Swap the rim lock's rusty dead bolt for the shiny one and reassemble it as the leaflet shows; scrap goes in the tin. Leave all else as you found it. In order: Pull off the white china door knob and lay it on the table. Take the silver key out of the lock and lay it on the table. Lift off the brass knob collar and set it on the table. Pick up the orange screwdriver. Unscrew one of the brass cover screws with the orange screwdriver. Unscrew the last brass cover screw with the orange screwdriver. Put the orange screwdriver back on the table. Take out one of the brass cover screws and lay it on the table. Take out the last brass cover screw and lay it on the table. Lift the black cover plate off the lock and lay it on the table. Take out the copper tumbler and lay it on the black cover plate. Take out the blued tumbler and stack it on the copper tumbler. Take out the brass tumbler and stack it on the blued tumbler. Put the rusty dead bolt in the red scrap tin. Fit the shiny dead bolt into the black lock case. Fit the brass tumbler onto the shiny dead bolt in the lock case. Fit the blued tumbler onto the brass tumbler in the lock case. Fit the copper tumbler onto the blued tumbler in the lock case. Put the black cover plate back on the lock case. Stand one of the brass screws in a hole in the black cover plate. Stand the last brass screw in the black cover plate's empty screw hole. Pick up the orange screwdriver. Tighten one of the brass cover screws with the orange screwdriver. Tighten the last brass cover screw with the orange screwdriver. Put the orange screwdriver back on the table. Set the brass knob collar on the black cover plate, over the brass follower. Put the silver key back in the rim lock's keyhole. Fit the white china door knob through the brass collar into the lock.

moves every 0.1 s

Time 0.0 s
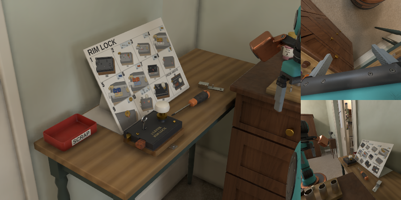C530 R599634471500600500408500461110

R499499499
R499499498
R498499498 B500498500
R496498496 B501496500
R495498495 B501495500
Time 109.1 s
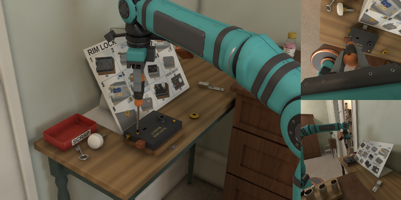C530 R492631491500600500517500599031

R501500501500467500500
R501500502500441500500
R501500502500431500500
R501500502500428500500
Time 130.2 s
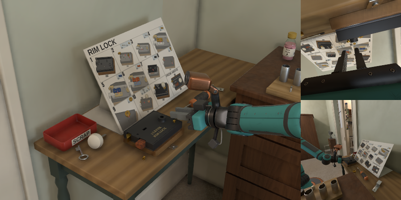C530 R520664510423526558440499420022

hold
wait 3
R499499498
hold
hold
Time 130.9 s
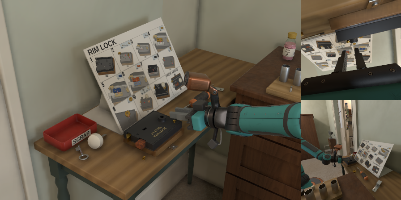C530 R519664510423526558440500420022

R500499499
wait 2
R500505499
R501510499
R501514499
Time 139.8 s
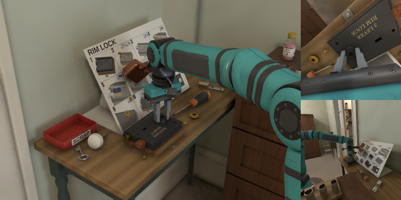C530 R510672512500600500414499449024

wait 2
R501497499
R501496499
R501495499
R500493499
R500492499500500500500
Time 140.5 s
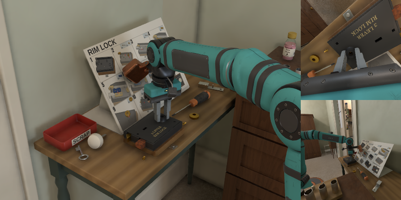C530 R510672512500600500414500449024

R500491499
R500487499
R499482498500498500500
R491476491500492501500
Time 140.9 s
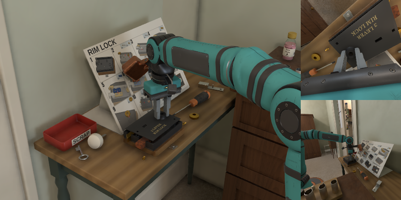C530 R510669512500600500414500449024

R481472481499484501500
R467472470499473501500
R456476461500464500500
R449483456500458500500
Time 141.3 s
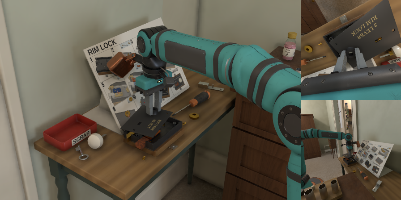C530 R501660505500600500430500429024

R448489454499455501500
R449495454499453501500
R450501455499452501500
R451510456499451501500
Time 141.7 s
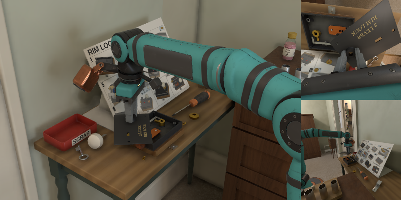C530 R485658490500600501475501403024

R452519458499452500500
R458533462499454500500
R465545468499457500500
R477549478499464500500
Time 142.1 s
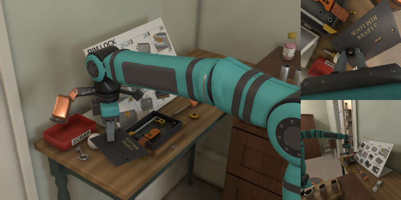C530 R471666478500600501522501402024

R487546487499473500500
R495535494499484500500
R499524497499492500500
R501513498
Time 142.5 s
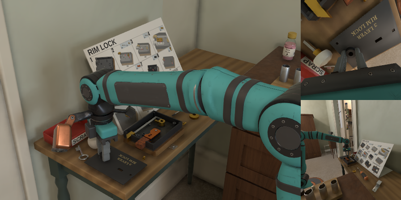C530 R467682474500600500550501413024

R501505499
hold
hold
hold
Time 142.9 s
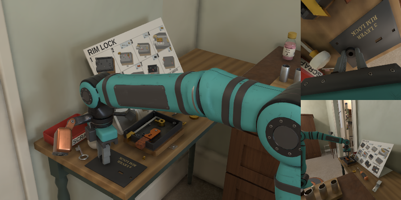C530 R467683474500600500551500414024

hold
hold
R501499500500500500516
hold
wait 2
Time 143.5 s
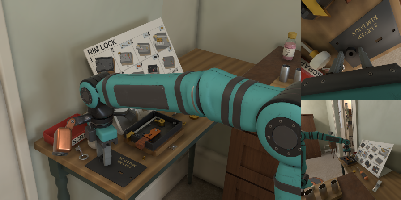C530 R466683474500600500551500414040

R501492499
R501480499
R503470500
R504466501500499500497
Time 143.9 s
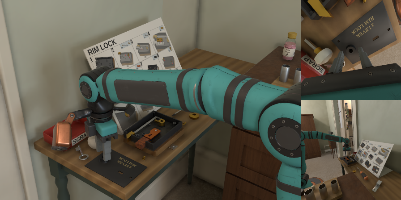C530 R467677474500600500551500414039

R513468506500497500497
R525471514500493500500
R539475523500489500500
R550479529500486500500
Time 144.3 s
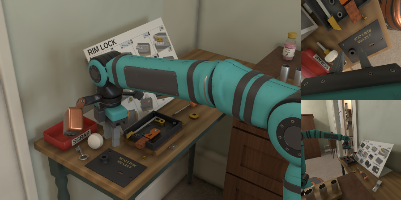C530 R475669479500600500558500418037

R554484532500484500500
R557488534500483500500
R557493534501483500500
R556498533501484500500
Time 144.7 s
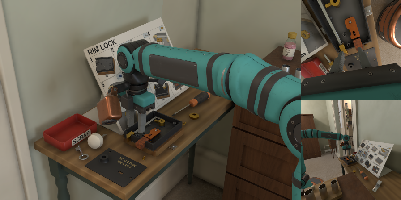C530 R492665490499600500572500431037

R548505528501487499500
R536511521500490499500
R522512513500494499500
R512508506
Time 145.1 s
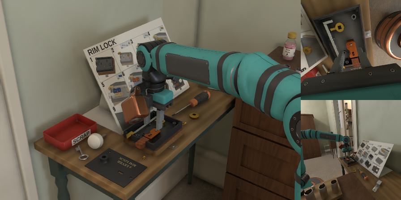C530 R504669497500600499579500439037

R505503502
hold
hold
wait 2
R501504499
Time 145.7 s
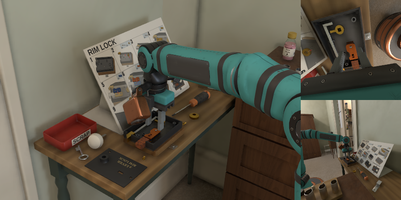C530 R504669498500600500580500439037

R501510499
R501514499
R501514499
R501510499
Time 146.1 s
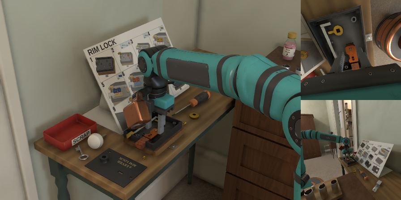C530 R504673498500600500580500439037

hold
hold
hold
R501499499500500500463
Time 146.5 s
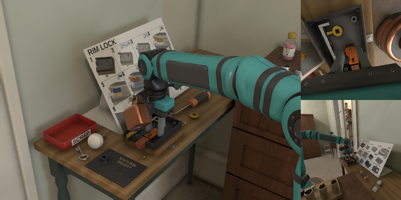C530 R504675498500600500580500439037

hold
hold
hold
R500493500
R500484500
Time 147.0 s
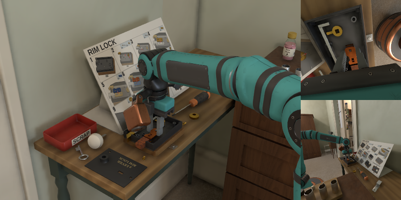C530 R504675498500600500580500439027

R500477498
R498474495
R494476485
R486482471
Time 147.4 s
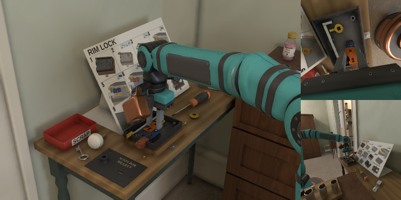C530 R504667496500600500579500439027

R478489458
R473497448
R471506444
R472517445
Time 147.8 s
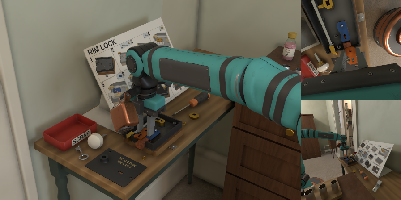C530 R496666481500600500579500439027

R475528452
R481537463
R488540476
R494536487
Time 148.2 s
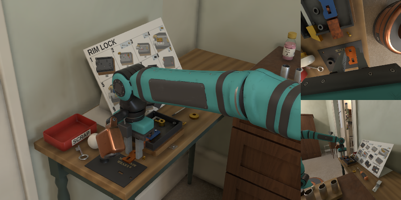C530 R489676468501600500579500439027

R498526494
R500514497
hold
hold
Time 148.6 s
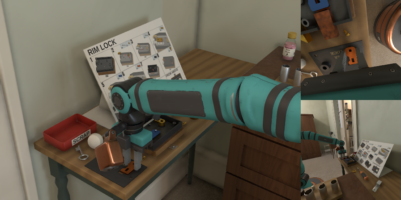C530 R488683467500600500580500439027

hold
hold
hold
R501499500
R502499500
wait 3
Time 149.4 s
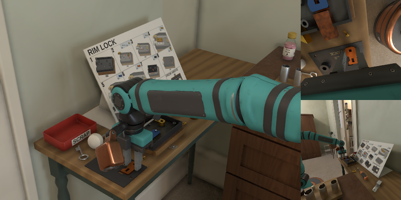C530 R488683467500600500580500439027

R501499500500500500511
hold
hold
hold
R501496499
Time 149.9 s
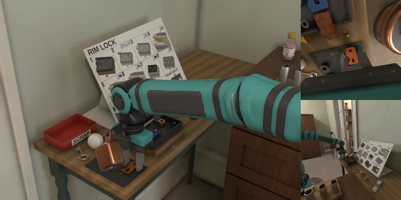C530 R488684467500600500580500439038

R501486499
R501474499
R502468501
R504467506
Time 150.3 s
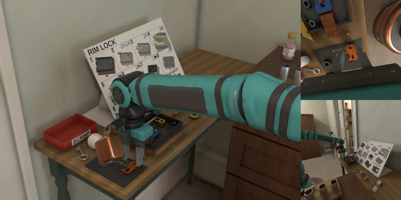C530 R488677467500600500580500439038

R511471518
R518475533
R526480546
R530485553
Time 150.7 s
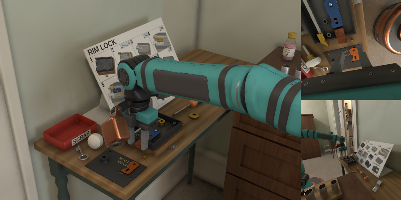C530 R493669476500600500580500439038

R531491555
R530497553
R525504544
R519509532
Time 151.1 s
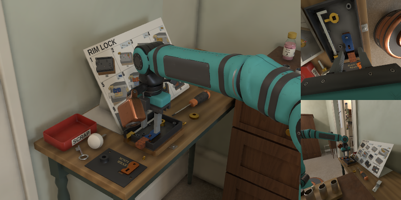C530 R502668493500600499580500439038

R511508517
R505505507
R502501502
hold
